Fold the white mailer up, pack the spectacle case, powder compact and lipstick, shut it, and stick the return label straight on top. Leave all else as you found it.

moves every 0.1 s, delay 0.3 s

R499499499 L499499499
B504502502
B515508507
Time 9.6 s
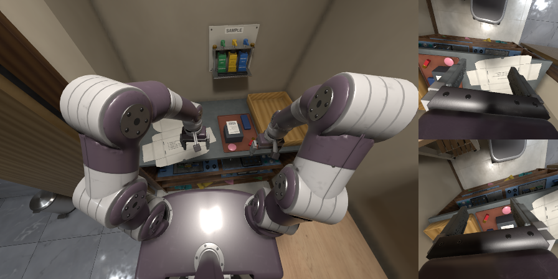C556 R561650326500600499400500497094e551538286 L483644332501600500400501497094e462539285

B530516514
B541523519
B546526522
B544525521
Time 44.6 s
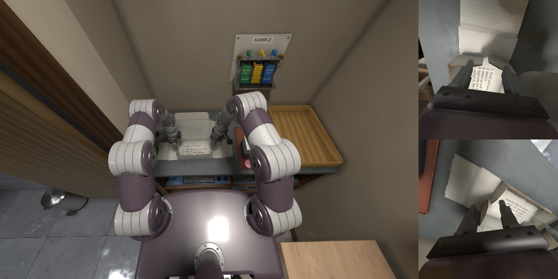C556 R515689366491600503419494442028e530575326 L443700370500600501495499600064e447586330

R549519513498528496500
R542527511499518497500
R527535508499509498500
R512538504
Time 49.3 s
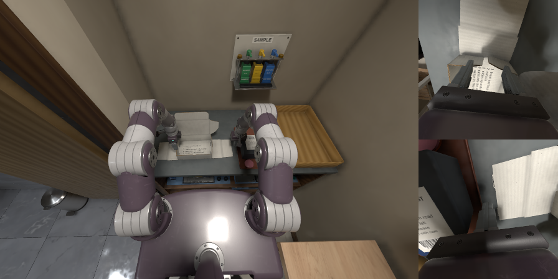C556 R542712374498600500400498495000e544597336 L443700370500600501495499600064e446586329

R495499499
R498492500
R498486500
R497485500499500502500
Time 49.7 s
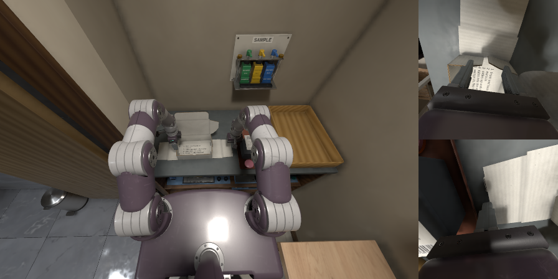C556 R538713374500600500400500495000e541598336 L443700370500600501495499600064e447586329

R496487500499500504500
R493485500499500507500
R489482500499500510500
R485479500499500513500
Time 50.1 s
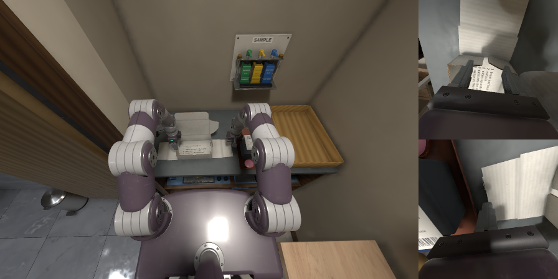C556 R537708374498600500400498495000e541593335 L443700370500600501495499600064e447586330

R485479500500500513500
R501484500500500505500
R520492501500500497500
R528505502500500492500
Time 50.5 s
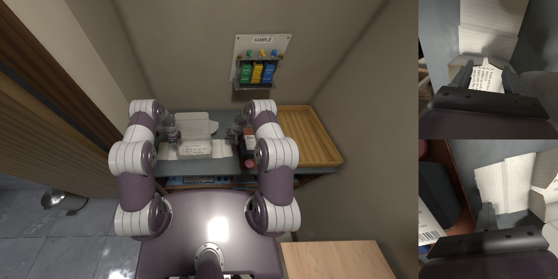C556 R532700374483598499402483495000e544587333 L443700370500600501495499600064e447586329

R526518501500500490500
R515529500500500491500
R505533500500500494500
R500522500500500496500
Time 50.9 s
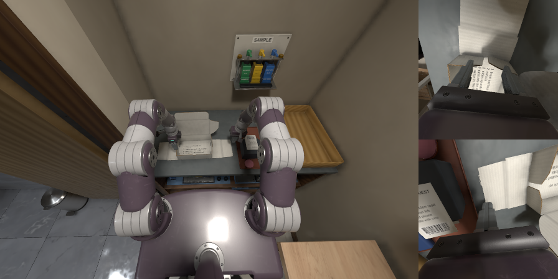C556 R540699374487599500401487495000e547587334 L443700370500600501495499600064e447586329

R499508500
hold
hold
R498506501501500497500
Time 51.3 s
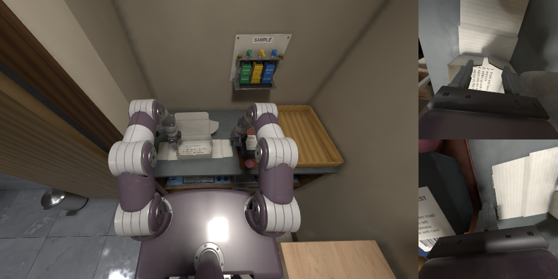C556 R543709374495600499400495495000e546595335 L443700370500600501495499600064e447585329

R496512501501500495500
R489510500500500496500
R483503499
R487500499
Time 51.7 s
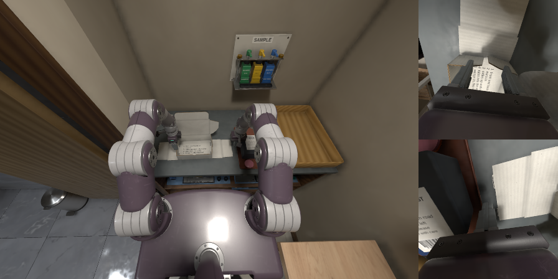C556 R542711374498600500400498495000e544597336 L443700370500600501495499600064e447586329

R494499499
R498493500
R498486500
R497485500500500502500
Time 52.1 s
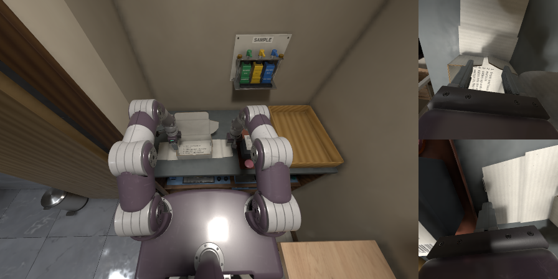C556 R538713374500600500400500495000e540598336 L443700370500600501495499600064e447586329

R496487500500500504500
R493486500499500507500
R489482500499500510500
R485479500499500513500
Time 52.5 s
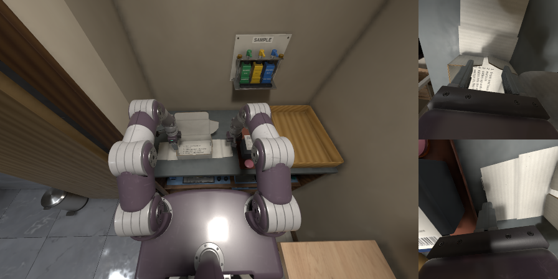C556 R537708374498600500400498495000e541593335 L443700370500600501495499600064e447586329

R485479500499500513500
R502484500500500506500
R522492501500500497500
R530505502500500492500
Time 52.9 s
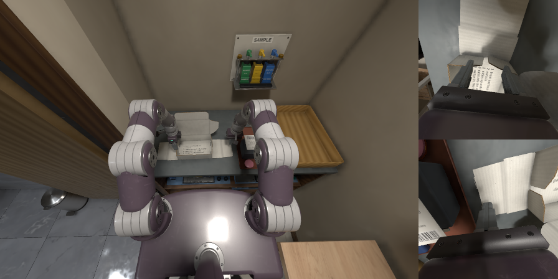C556 R532700374483598499402483495000e543587333 L443700370500600501495499600064e447586329

R526518501500500490500
R515529500500500491500
R505533500500500493500
R500523500
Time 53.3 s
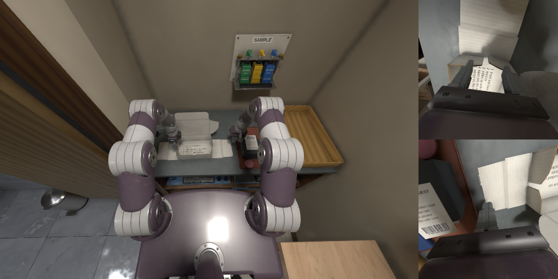C556 R540699374487599500401487495000e547588334 L443700370500600501495499600064e447586329

hold
R499500501501500499500
hold
R500500500
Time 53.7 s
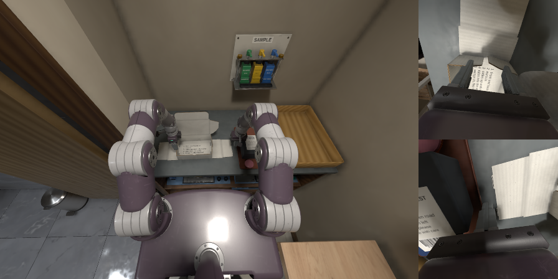C556 R543710374494600499400494495000e546595335 L443700370500600501495499600064e447585329

R499501500
R496506500500500497500
R494510501500500495500
R495511501500500496500
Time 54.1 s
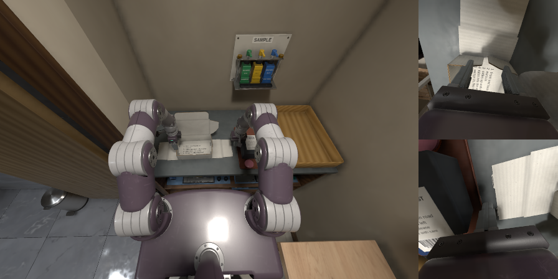C556 R543709374495600500400495495000e546595336 L443700370500600501495499600064e447586329

R498510500
R500509500
R500507500
hold
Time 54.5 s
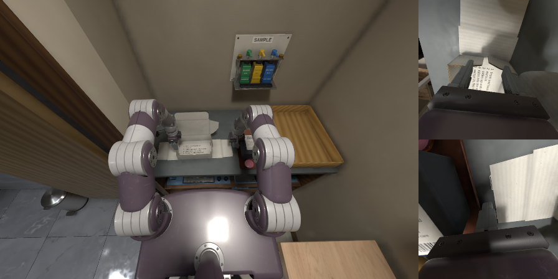C556 R541713374500600500400500495000e543599336 L443700370500600501495499600064e447585329

hold
hold
hold
R499502500
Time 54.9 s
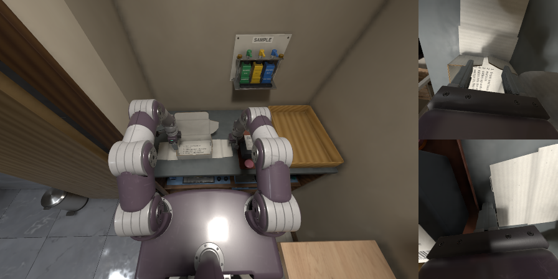C556 R541716374500600500400500495000e543600337 L443700370500600501495499600064e447586329

R499503500
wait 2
R493502499
R488501499
R490500499
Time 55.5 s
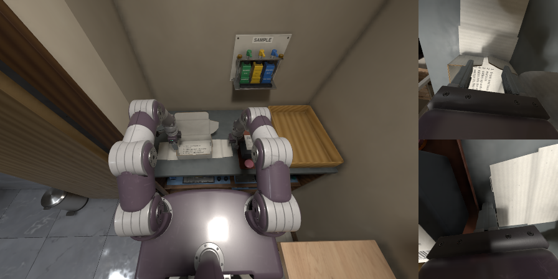C556 R541716375500600500400500495000e543601337 L443700371500600501495499600064e447586330

R495499500
R495494500
R495488500
R494485501500500502500
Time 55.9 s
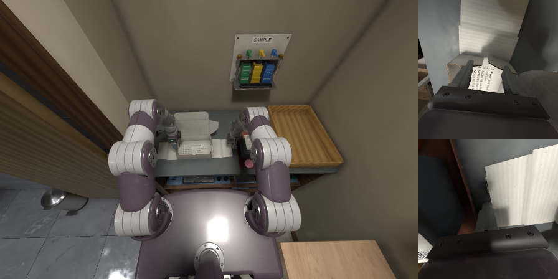C556 R539716374501600500400501495000e541600337 L443699370499600501495499600064e446586329

R493486501500500505500
R490484500500500508500
R486481500500500511500
R481478500499500513500
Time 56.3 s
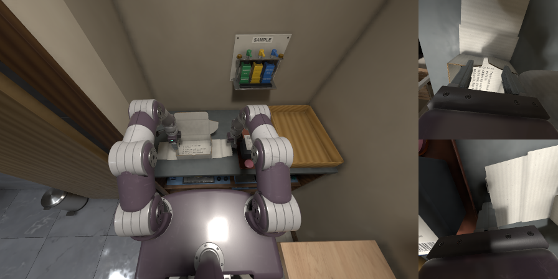C556 R538711374498600500400498495000e541596336 L443699371499600500495499600064e446586329

R481479500499500513500
R497484501500500507500
R517491502501500498500
R526504502501500492500
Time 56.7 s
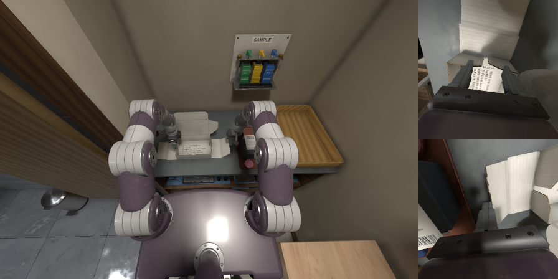C556 R532702374482598499402482495000e543590334 L443699371500600500495500600064e446586329

R525517501500500490500
R515528500500500491500
R505531500501500494500
R500521500501500497500
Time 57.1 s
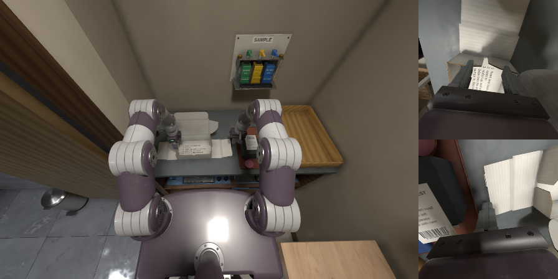C556 R541704374489599499401489495000e547590334 L443699371500600500495500600064e447586329

hold
hold
hold
hold
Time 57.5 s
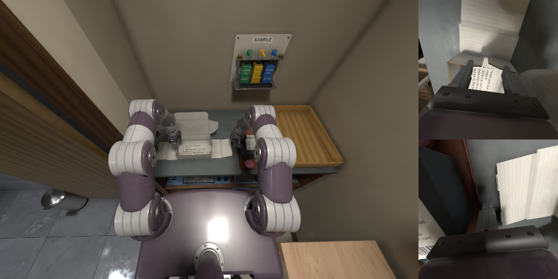C556 R542713374495600500400495495000e546598336 L443699370500600500495500600064e447586329

hold
R493504499500501498500
R486505498
R482493498500500504500
R482479499500500511500
